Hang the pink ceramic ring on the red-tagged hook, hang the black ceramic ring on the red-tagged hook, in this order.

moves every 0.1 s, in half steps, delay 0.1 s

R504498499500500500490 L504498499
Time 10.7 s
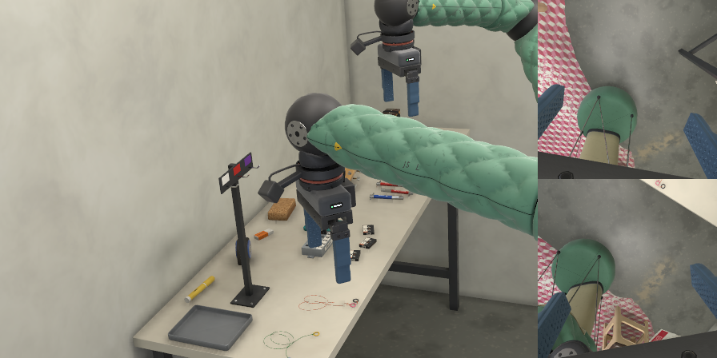C522 R559628645500600500474500596110e654605722 L508639506500600500473500596110e605603426

R502510501
R494528505500500500487
R486552510500498500500
R481574515500496500490e472540523
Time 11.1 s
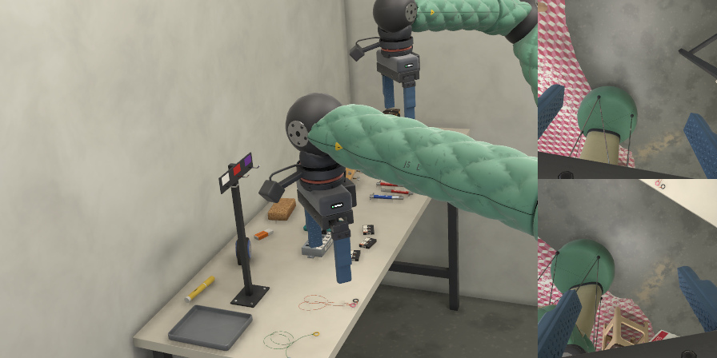C522 R558634646500600500473500596089e652610725 L508639506500600500473500596110e605603426

R477590520e469548526
R474598523500496500489e466558529 L503496497
R471602525499494502500e461566530
R471600525501492502490e465564527
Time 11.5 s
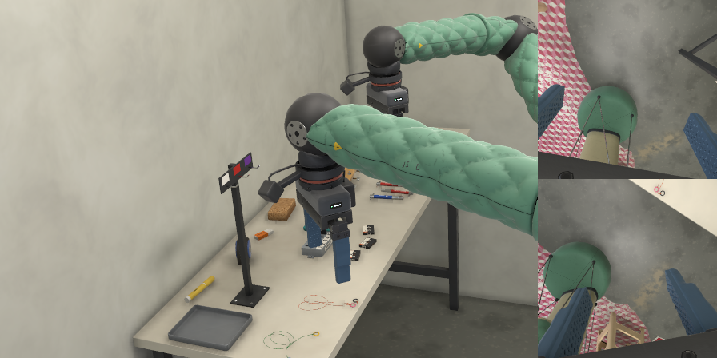C522 R551656651500600499470501595068e647622731 L507639506500600500473500596110e605603426

R474600523502494501500e466558521
R471604525502494501489e469558520
R470604524500494500500e472552516
R471602525500494500490e473544513
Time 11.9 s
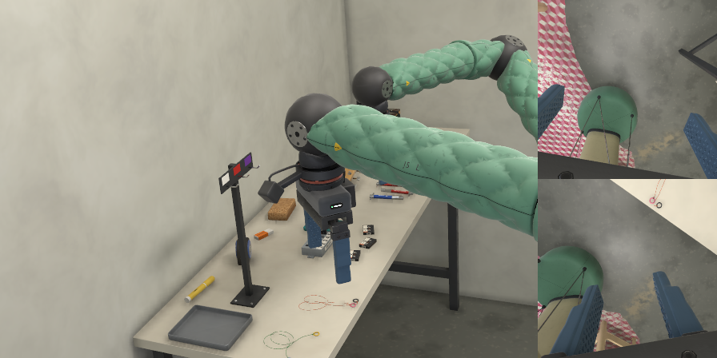C522 R545678657500600500465500594047e643634735 L508639506500600500473500596110e605603426

R473604525502494501500e474540511
R473602525501494502500e472538508
R474604523501494502500e471534506
R475604521499494502500e469536505
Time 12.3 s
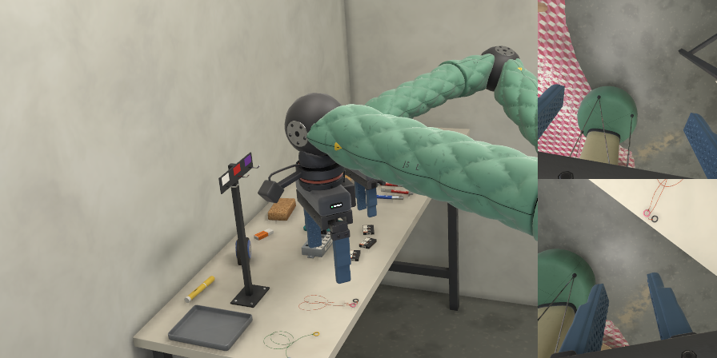C522 R538701662500600500461500592037e640640737 L508639506500600500473500596110e605603426

R475606520500494500500e465538506
R477602520502494501497
R480608519502494501497
R483608516499494502500
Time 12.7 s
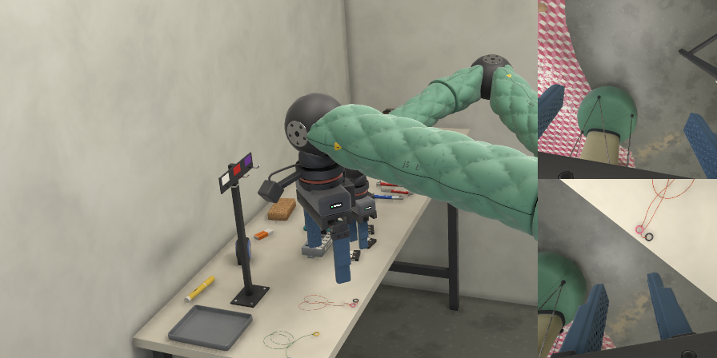C522 R533725667501600500457500590034e635646738 L507639506500600500473500596110e605603426

R485602514499494502500
R488590511
R491570508
R496558505
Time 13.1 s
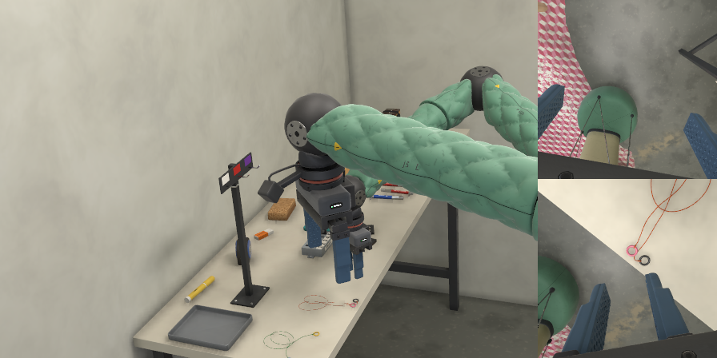C522 R530743669500600500455500589034e631651739 L508639506500600500473500596110e605603426

R499540502
R500526500
R500512500
hold
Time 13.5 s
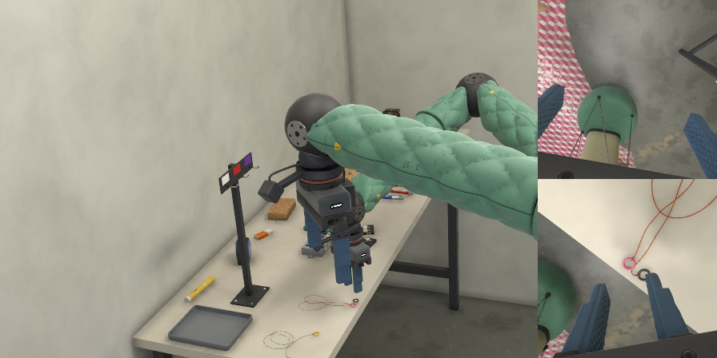C522 R529752670500600500455500589034e628656739 L508639506500600500473500596110e605603426

R502496501
hold
hold
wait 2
R505492497
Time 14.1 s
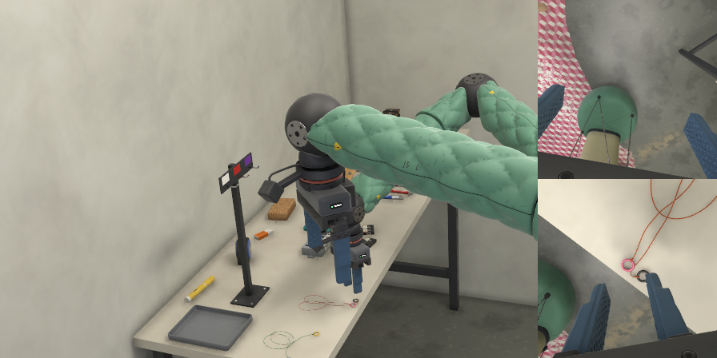C522 R529752670500600500455500589034e628656739 L508639506500600500473500596110e605603426

hold
hold
hold
R498510499500498500493
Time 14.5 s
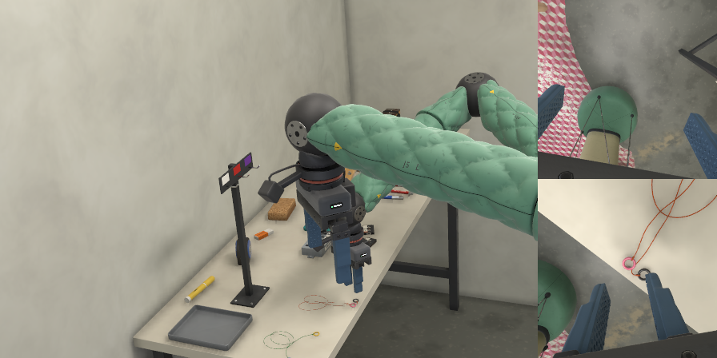C522 R529751670500600500455500589034e628655739 L508639506500600500473500596110e605603426

R496524499
R496536499
R496538499
R499534498
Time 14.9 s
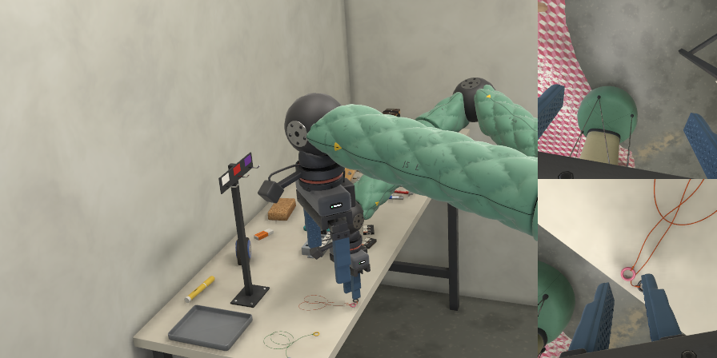C522 R528759670500600500454500589027e625660739 L507639506500600500473500596110e605603426

R502526499
R502518499
R502512499
R502506499
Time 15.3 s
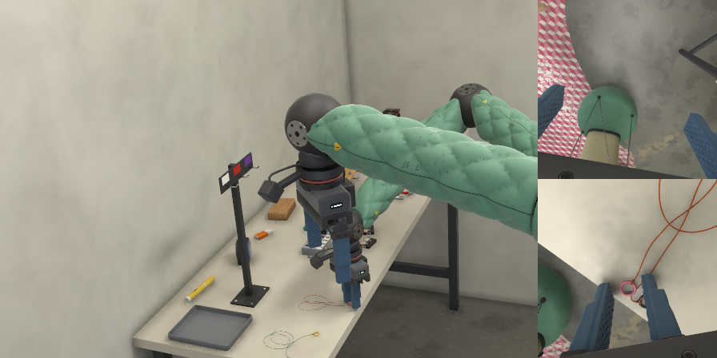C522 R528764670500600500454500589027e624663739 L508639506500600500473500596110e605603426

R502502501
hold
R502500499500502500486
hold
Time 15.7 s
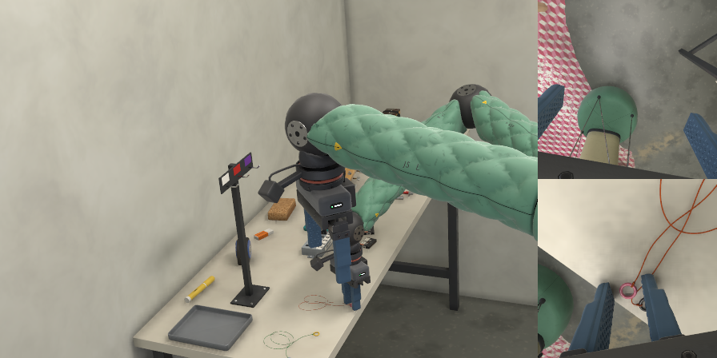C522 R528764670500600500454500589027e624663739 L508639506500600500473500596110e605603426

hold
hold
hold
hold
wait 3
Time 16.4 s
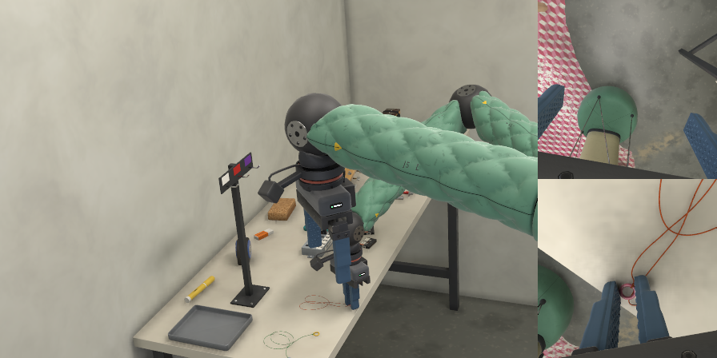C522 R528764670500600500455500589015e624663739 L508639506500600500473500596110e605603426

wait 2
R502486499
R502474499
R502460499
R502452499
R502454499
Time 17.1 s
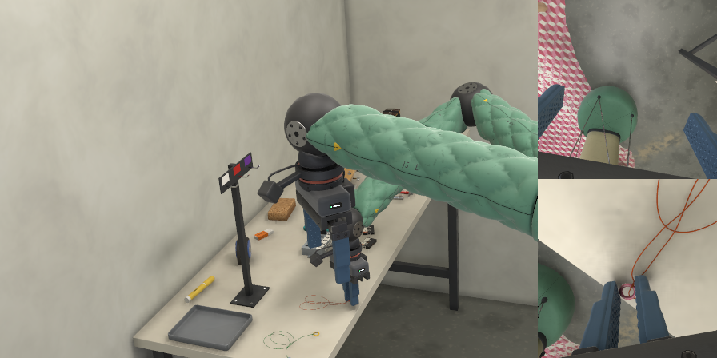C522 R528760670500600500455500589015e625661739 L507639506500600500473500596110e605603426

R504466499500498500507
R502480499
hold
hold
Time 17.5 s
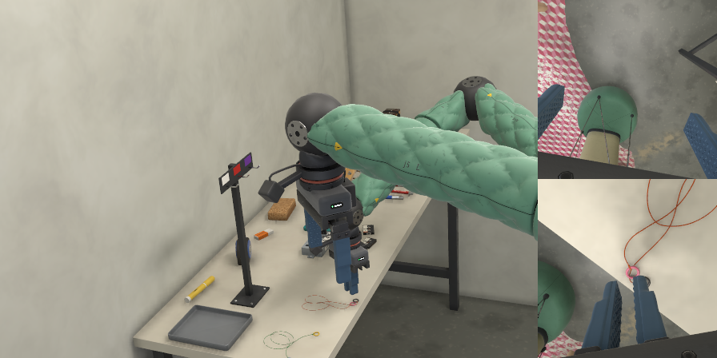C522 R528753670500600500454500589013e626658739 L508639506500600500473500596110e605603426

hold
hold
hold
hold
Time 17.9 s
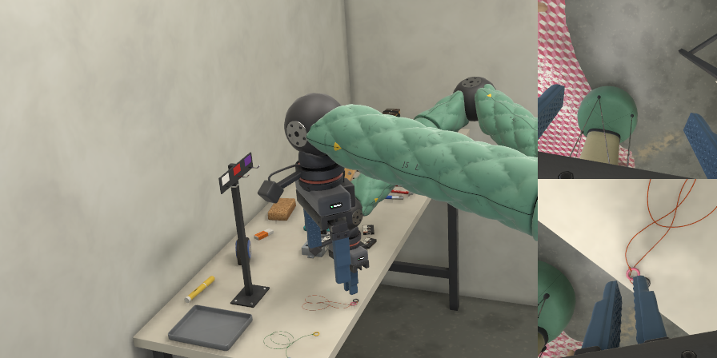C522 R528753670500600500454500589013e626658739 L508639506500600500473500596110e605603426

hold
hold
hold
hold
